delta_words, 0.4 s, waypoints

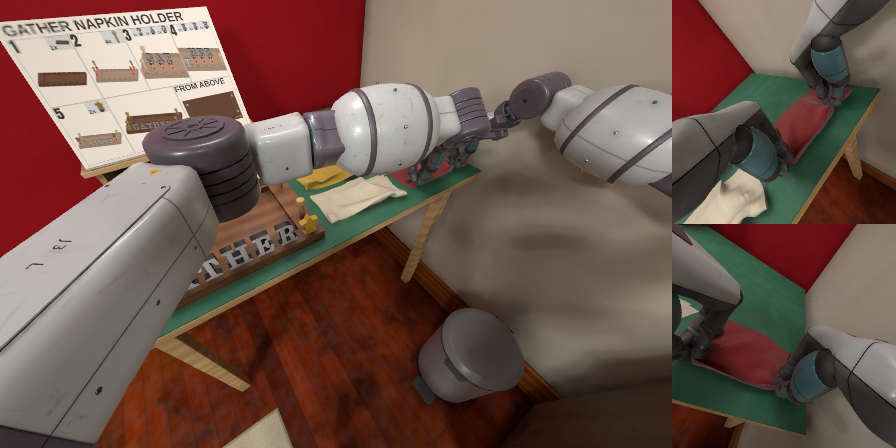R 372 428 650, 0 100 -1, -40 1 91, 0, tips 21 47 154, 30 62 155, 6 61 154. L 243 429 566, 1 100 0, 13 0 -99, 0, tips 20 -46 154, 30 -61 155, 6 -57 153. Base. Camera 457, 0 75 67, 100 0 0

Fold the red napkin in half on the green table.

R right 0t502516495i500491497m500498499 L right 0t502486496i499508497m500501500 B500500500
